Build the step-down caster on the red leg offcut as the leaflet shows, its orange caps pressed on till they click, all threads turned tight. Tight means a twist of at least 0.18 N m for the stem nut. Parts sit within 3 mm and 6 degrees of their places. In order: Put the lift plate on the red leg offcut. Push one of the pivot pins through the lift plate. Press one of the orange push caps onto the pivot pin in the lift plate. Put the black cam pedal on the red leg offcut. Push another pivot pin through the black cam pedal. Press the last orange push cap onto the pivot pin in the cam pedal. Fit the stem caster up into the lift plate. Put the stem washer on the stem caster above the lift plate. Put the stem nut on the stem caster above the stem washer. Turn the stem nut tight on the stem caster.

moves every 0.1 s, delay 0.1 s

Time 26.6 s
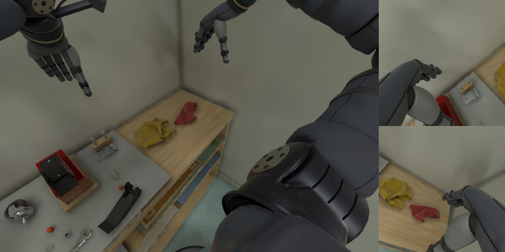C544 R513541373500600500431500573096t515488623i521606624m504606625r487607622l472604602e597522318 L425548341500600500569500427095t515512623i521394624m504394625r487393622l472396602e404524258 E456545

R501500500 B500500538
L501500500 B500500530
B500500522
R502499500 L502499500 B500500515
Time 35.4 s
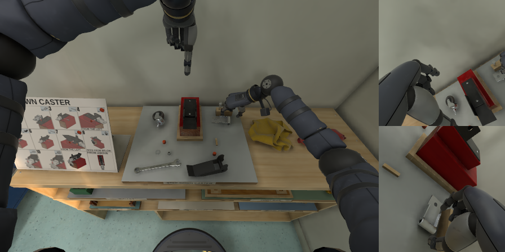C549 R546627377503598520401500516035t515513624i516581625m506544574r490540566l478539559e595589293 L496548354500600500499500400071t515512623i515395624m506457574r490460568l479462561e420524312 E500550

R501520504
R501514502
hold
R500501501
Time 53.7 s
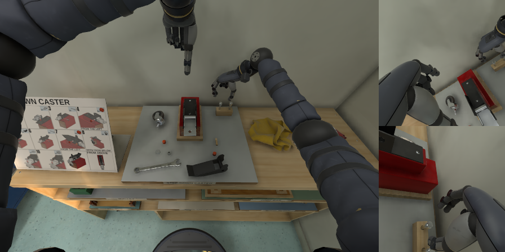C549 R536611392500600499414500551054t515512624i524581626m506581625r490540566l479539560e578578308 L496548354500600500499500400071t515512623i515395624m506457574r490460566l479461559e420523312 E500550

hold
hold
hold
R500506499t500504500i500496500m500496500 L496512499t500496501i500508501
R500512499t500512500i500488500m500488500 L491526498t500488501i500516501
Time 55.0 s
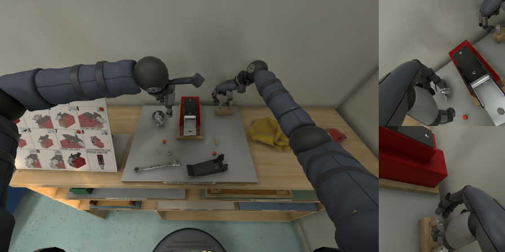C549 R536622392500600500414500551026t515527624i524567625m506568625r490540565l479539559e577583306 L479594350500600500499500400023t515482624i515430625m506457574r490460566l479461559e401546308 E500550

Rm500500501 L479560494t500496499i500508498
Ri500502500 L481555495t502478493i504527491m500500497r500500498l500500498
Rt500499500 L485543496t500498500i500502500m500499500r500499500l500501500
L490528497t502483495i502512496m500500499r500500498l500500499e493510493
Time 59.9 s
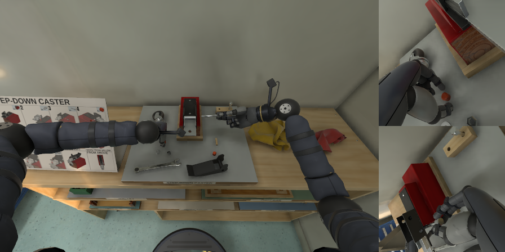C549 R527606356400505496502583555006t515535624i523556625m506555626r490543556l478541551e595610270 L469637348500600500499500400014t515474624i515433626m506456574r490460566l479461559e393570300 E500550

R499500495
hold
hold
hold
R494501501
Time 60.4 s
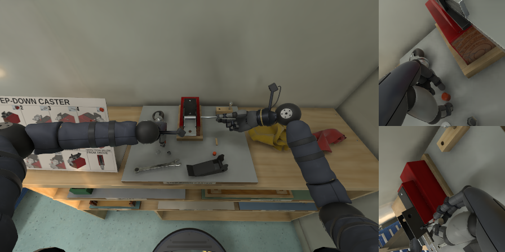C549 R527606353400500501501587550006t515535624i523556625m506555626r490543556l478541551e595612266 L469637348500600500499500400014t515474624i515433626m506456574r490460566l479461559e393570300 E500550

R489502501500500499500
R489501501
R490500500
R491500500
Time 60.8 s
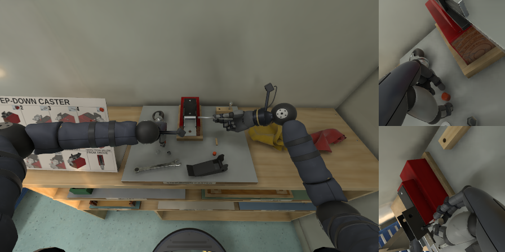C549 R524606353400501501501587550006t515535624i523556625m506555626r490543556l478541551e594612267 L469637348500600500499500400014t515474624i515433626m506456574r490460566l479461559e393570300 E500550

R492500500
R495499500
hold
R500500500
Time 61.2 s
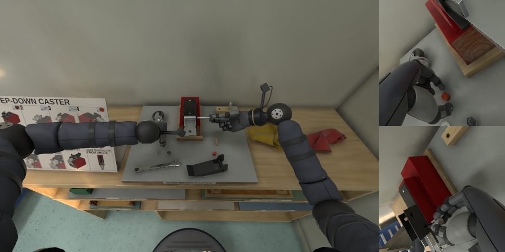C549 R520606353400501501501587550006t515535624i523556625m506555626r490543556l478541551e592613268 L469637348500600500499500400014t515474624i515433626m506456574r490460566l479461559e393570300 E500550

hold
R499500500
R493500500
R487500500
R483500500
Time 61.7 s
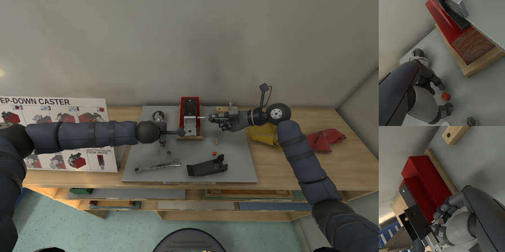C549 R519606353400501501501587550006t515535624i523556625m506555626r490543556l478541551e591613268 L469637348500600500499500400014t515474624i515433626m506456574r490460566l479461559e393570300 E500550

R482500500
R484500500
R487500500
R489499500
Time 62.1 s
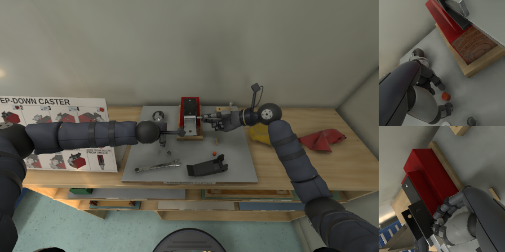C549 R512606353400501501501587550006t515535624i523556625m506555626r490543556l478541551e588614270 L469637348500600500499500400014t515474624i515433626m506456574r490460566l479461559e393570300 E500550

R491500500
R494500500
hold
hold
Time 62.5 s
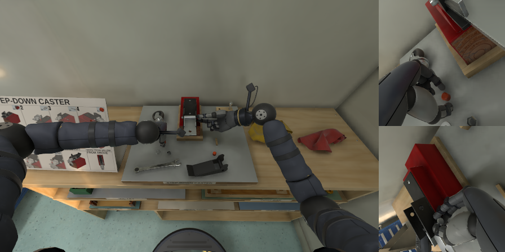C549 R508606353400501501501587550006t515535624i523556625m506555626r490543556l478541551e586614271 L469637348500600500499500400014t515474624i515433626m506456574r490460566l479461559e393570300 E500550

hold
Rt500508498i499495498m500496498
Rt500501500i500499500m500499500
Rt500499500i500502500m500502500
Rt500498500i500503500m500503500
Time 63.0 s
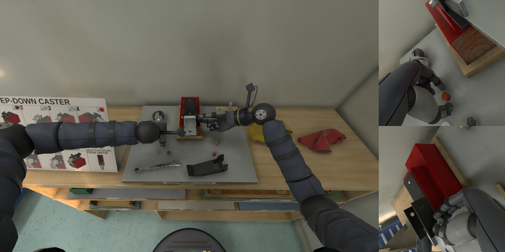C549 R508606353400501501501587550008t515534624i524557626m506556626r490543556l478541551e586614271 L469637348500600500499500400014t515474624i515433626m506456574r490460566l479461559e393570300 E500550

Rt500497500i500504500m500504500
Rt500494500i500507500m500510500r500499502l500499501
Rm500510500r500497503l501497503
Rt500497500i500505500m500510500r500498506l501498505
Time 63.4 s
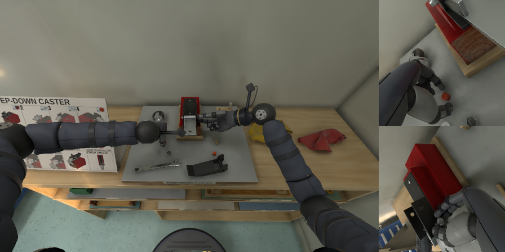C549 R508606353400501501501587550016t515530625i524561625m506560625r490543556l478541551e586614271 L469637348500600500499500400014t515474624i515433626m506456574r490460566l479461559e393570300 E500550

Rt500501500r500499504
Ri500503500m500501500l500500502
R502500500m500497500r500500502l500500502
R506499500
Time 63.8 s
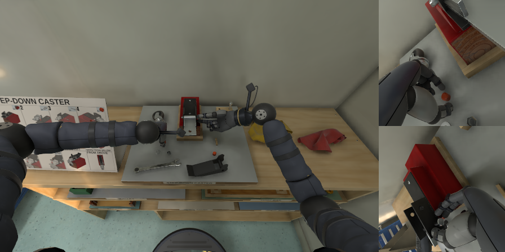C549 R508606353400501501501587550024t515528625i523565625m506569625r490540562l479539556e586614271 L469637348500600500499500400014t515474624i515433626m506456574r490460566l479461559e393570300 E500550

R509499500m500497500r500500502
R509499499500500501500i500499500r500500502l501500502
R507499499r500500502
Rr500500502l500500502
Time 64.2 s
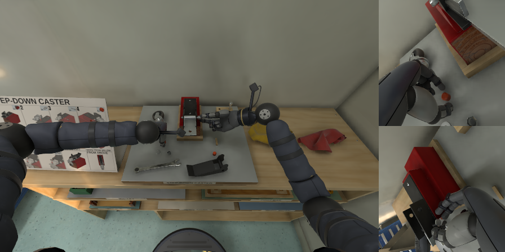C549 R511606353400500501501587550023t515529625i523567625m506565625r490540564l479539558e587614270 L469637348500600500499500400014t515474624i515433626m506456574r490460566l479461559e393570300 E500550

Ri500499500
hold
R500500500
Rt500505500i500496500m500495500
hold
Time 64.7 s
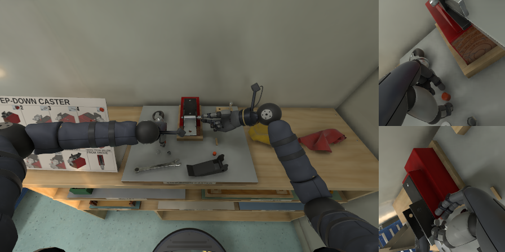C549 R512606353400500501501587550022t515529625i523565625m506565625r490540566l478539560e588614270 L469637348500600500499500400014t515474624i515433626m506456574r490460566l479461559e393570300 E500550

Rt500505500i500495500m500495500
Rt500505500i500495500m500495500
Rt500504500i500495500m500496500
Rt501504499i500498500m500498499
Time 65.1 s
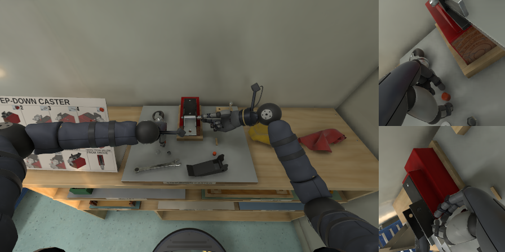C549 R512606353400500501501587550010t515535625i524560625m506559625r490540566l478539560e588614270 L469637348500600500499500400014t515474624i515433626m506456574r490460566l479461559e393570300 E500550

Rt502514495i499494498m500493497r500500498l501501498
Rt501505498i500497499m500497499r500500499l501500500
R499500500t501511496i499494498m500495498r500500498l500500498
R497500500t501509496i499495498m500496498r500500497l500500497
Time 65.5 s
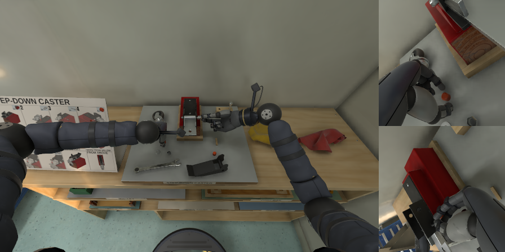C549 R512606353400500501501587550000t516544622i523555624m506553624r490540565l479539559e588614270 L469637348500600500499500400014t515474624i515433626m506456574r490460566l479461559e393570300 E500550

R496500500t501509497l501500497
R495500500t499493503i501502501m500504502r500500502l500500502
R496500500r500500502l500500502
Rt499493502r500500502l500500502
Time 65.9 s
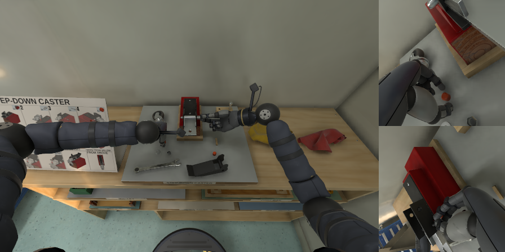C549 R511606353400500501501587550000t516544622i523554624m506553624r490540563l479539557e587614270 L469637348500600500499500400014t515474624i515433626m506456574r490460566l479461559e393570300 E500550

Rt499495501r500500502l500500501
Rt500498500
Rl500500501
Rm500503502 Le499506497
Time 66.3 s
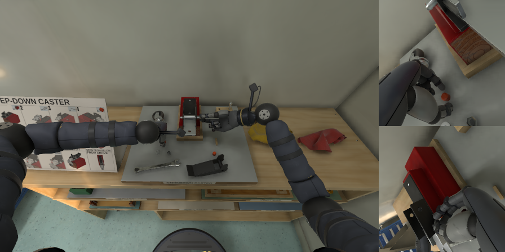C549 R510606353400500501501587550003t515537624i524556625m506554624r490540566l478539559e587614270 L469637348500600500499500400014t515474624i515433626m506456574r490460566l479461559e393570300 E500550

Le498517492
Le498527487
Rm501504502 Le500531485
Le502531484
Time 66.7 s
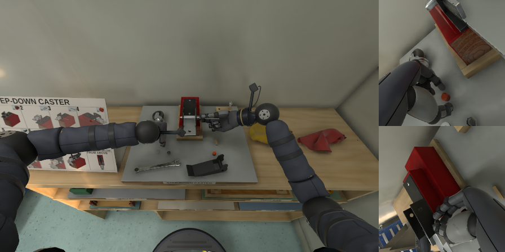C549 R510606353400500501501587550003t515537624i524556625m506554624r490540566l478539560e587614270 L469637348500600500499500400014t515474624i515433626m506456574r490460566l479461559e392577297 E500550

L500500500e504530484
Le506530484
Rm500504503 Le508530483
Rm500505503 Le510530482
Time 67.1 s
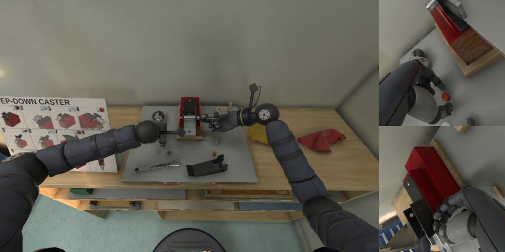C549 R510606353400500501501587550003t515537624i524556625m507555625r490540566l478539560e587614270 L469637348500600500499500400014t515474624i515433626m506456574r490460566l479461559e394590290 E500550

L500500500501500500500e512530482
Le515530482
Le516527483
Rm500506503
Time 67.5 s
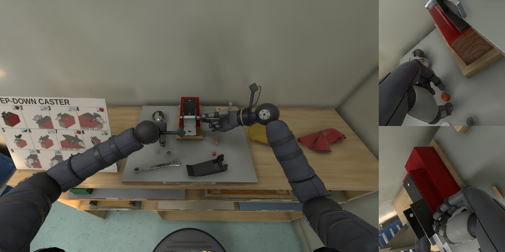C549 R510606353400500501501587550003t515537624i524556625m506555625r490540566l478539560e587614270 L469637348500600500499500400014t515474624i515433626m506456574r490460566l479461559e399603282 E500550

hold
L499500500
hold
hold
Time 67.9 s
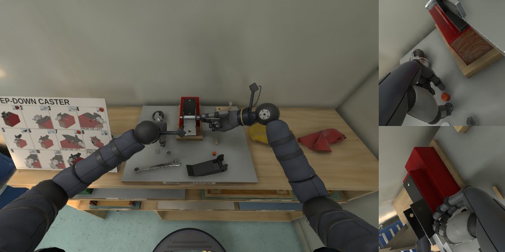C549 R511606353400500501501587550003t515537624i524556625m506555625r490540566l478539560e587614270 L469637348500600501499501400014t515474624i515433626m506456574r490460566l479461559e401606280 E500550

Rm501506502
hold
hold
Rm500504502
Lt500495500i500505500
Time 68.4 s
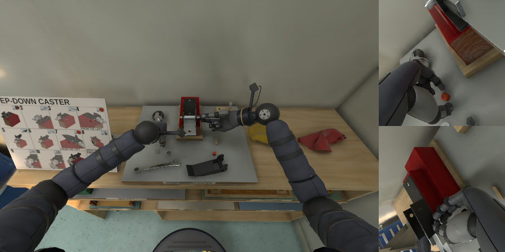C549 R511606353400500501501587550004t515537624i524556625m507557625r490540566l478539560e587614270 L469637348500600501499501400014t515474624i515433626m506456574r490460566l479461559e401606280 E500550

Rm500503502
Lt500495500i500506500
Lt500496500i501506500
Rm500503502 Lt500496500i501506500
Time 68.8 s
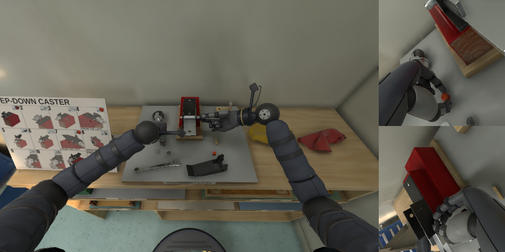C549 R511606353400500501501587550004t515537624i524556625m506557626r490540566l478539560e587614270 L469637348500600501499501400006t515469624i515438626m506457574r490460566l479461559e401606280 E500550

Rm500502502 Lt500496500i501506500
Lt500498499i500504498
Lt501491497i502510496m500500498r500500498l500500499
Lt502483494i503516493m500500497r500500497l501500497
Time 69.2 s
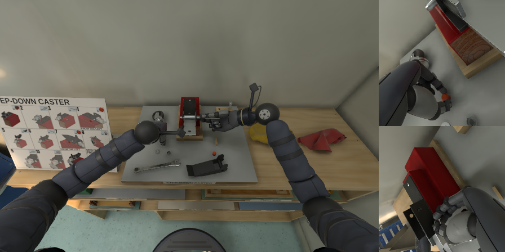C549 R511606353400500501501587550004t515537624i524556625m506556626r490540566l478539560e587614270 L469637348500600501499501400004t515468625i516442626m506456574r490460566l478461559e401606280 E500550

Lt502481493i503517493m500500497r500500497
L499497500t502483494i502515494m500500497r500500497l501499497
Rm500502501 L499488500499500499500t501490497i501510497m500500497r500500497
L499480500498499494500t501494499i500507498m500500497r500500497l500500498
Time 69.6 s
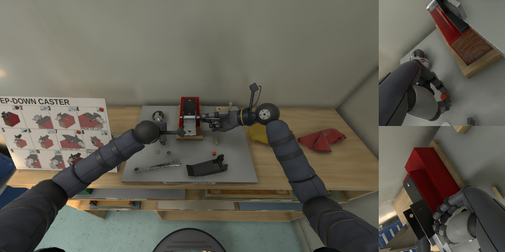C549 R511606353400500501501587550004t515537624i524556625m506556626r490540566l478539560e587614270 L469636348500600500499500400001t515466624i517443625m506456570r490460562l479460556e401606280 E500550

L499477501496498485500m500500497r500500497l500500498
L498477502494497478500t501493498m500500497l500500498
L498479502493495474500m500500497r500499497l500499498
L499481502492494472500
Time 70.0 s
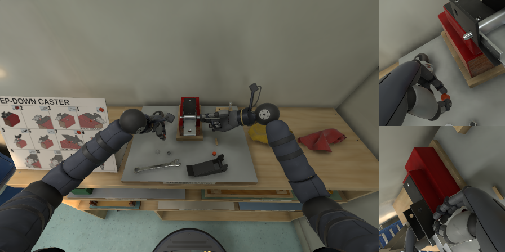C549 R511606353400500501501587550004t515537624i524556625m506556626r490540566l478539560e587614270 L469627348519598495501495400002t516467624i516443625m506456567r490460559l479460553e398605279 E500550

L499483503491494471500m500500497l500499499
L500485503492494471500m500499498r499499499l500499499
L501486503492493471500
L502487502492493472500
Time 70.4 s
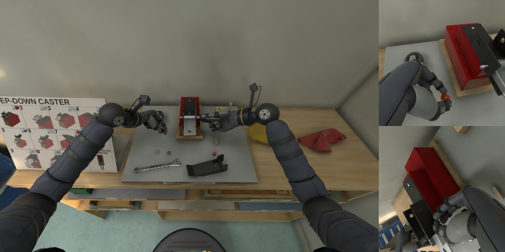C549 R511606353400500501501587550004t515537624i524556625m506556625r490540566l478539560e587614270 L471618349563576487505479402003t516467624i516442625m506455564r490459557l478459552e396607273 E500550

L503488502491493472500m500500499r500498499
Rm501501501 L504488503491492472500
L506488504491491472500
L509490504491491473500
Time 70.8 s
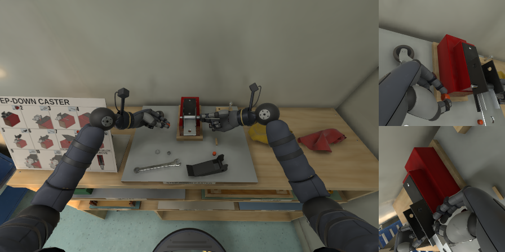C549 R511606353400500501501587550004t515537624i524556625m507556625r490540566l478539560e587614270 L474611350590542488504464407003t516467624i516442625m506455563r490457556l478458551e398612266 E500550

R497499499 L513492505491492475500
L515494506492493478500
Rm500502501 L513496505495494483500
L510499504497496489500
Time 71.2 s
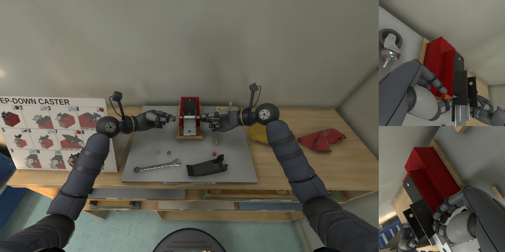C549 R510606353400500501501587550003t515537624i524556625m507556625r490540566l478539560e587614270 L480607353599510495500453412003t516467624i516442625m507455563r490457556l478458551e406619261 E500550

Rm499502501
hold
hold
hold
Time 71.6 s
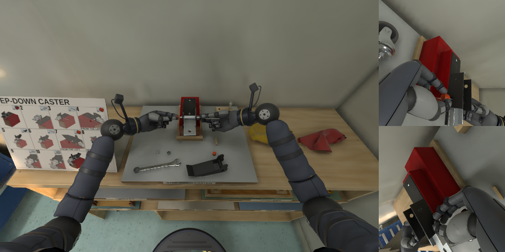C549 R511606353400500501501587550004t515537624i524556625m506556625r490540566l478539560e587614270 L482606354600500498499450413003t516467624i516442625m507455563r490457556l478458551e410621260 E500550

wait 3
L499500499
hold
Rm501502501
hold
hold
L502499500499499501500
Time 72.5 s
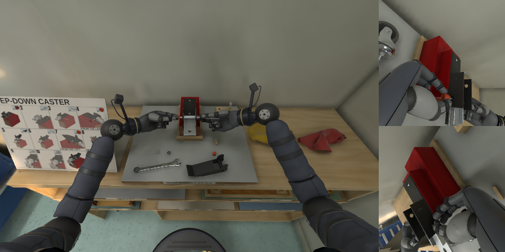C549 R510606353400500501501587550004t515537624i524556625m506556625r490540566l478539560e587614270 L482606354600500498499450413003t516467624i516442625m507455563r490457556l478458551e410621260 E500550

L504498501499498503500
Rm500502502 L506498501
L506499500
L506500499
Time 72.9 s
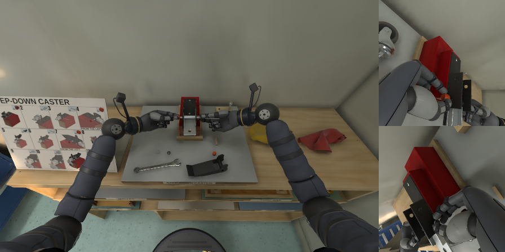C549 R510606353400500501501587550004t515537624i524556625m507556625r490540566l478539560e587614270 L484606354600503500501450414003t516467624i516442625m507455563r490457556l478458551e411621261 E500550

L505500499
L502500500
hold
hold
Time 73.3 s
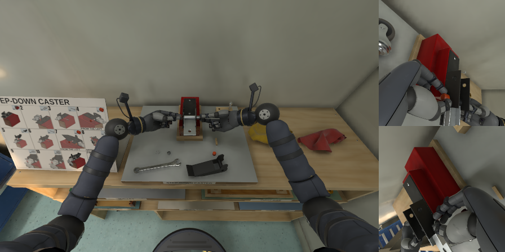C549 R511606353400500501501587550003t515537624i524556625m506556625r490540566l478539560e587614270 L486606354600503500501450414002t516467624i516442625m507455563r490457556l478458551e412621261 E500550

Lt501494498i501506498
Rm500503501 Lt500498500i500502500
Lt500501500i500499500
Lt500502500i500498500
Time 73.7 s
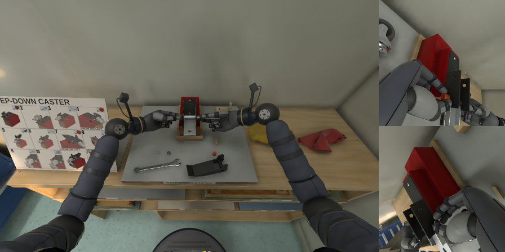C549 R511606353400500501501587550004t515537624i524556625m506556625r490540566l478539560e587614270 L486606354600503500501450414003t516468624i516442626m507455563r490457556l478458551e412621261 E500550

Lt500503500i500497500
Lt500504500i499496500
Lt500503500i499495500m500500502r500501502l500501501
Rm500502502 Lt500501500m500501505r500503503
Lm500501504r500502507l501502505
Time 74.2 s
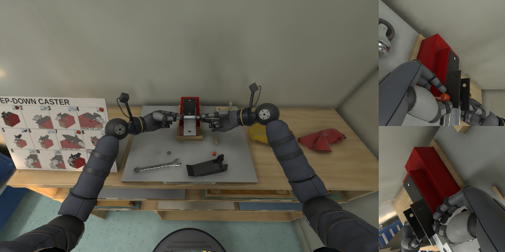C549 R510606353400500501501587550004t515537624i524556625m506556625r490540566l478539560e587614270 L486606354600503500501450414010t515472624i515437626m507455563r490457556l478459551e412621261 E500550

Lm500501507l501501504
Lm500500504r500500503
L495500499500497501500m500499504r500500502l500500502
L491500498500495502500m500500502r500500502
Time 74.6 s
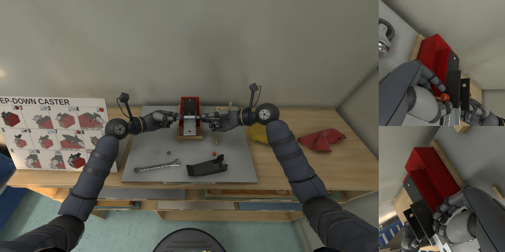C549 R510606353400500501501587550004t515537624i524556625m506556625r490540566l478539560e587614270 L486606354600503500501450414010t515472624i515435626m507457570r490459563l479460556e412621261 E500550

Rm500503502 L489500498500494502500m500500502r500500502l500500502
L490500498500494501500m500500502r500500502l500500502
L494499499
L498500499500499500500m499500502
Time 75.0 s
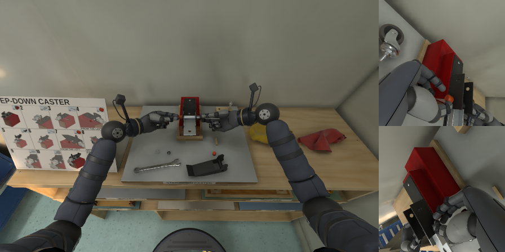C549 R511606353400500501501587550004t515537624i524556625m506556625r490540566l478539560e587614270 L482606354599506508510450414010t515472624i515435626m507457573r490459565l478461558e411622258 E500550

hold
hold
Rm500503501 Lt500497500i501505500
Lt500496500i501506500
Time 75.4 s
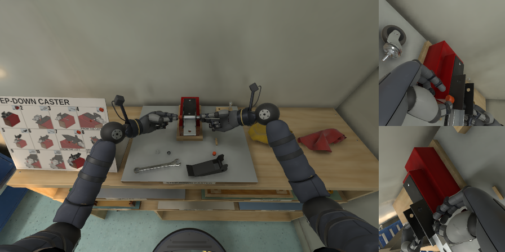C549 R511606353400500501501587550003t515537624i524556625m506556626r490540566l478539560e587614270 L482606354599506509511450414010t515472624i515435626m506457574r490459566l478461559e411622257 E500550

Li500506499
Lt499496500i500506499
Li500505500
Rm501503502 Lt500496500
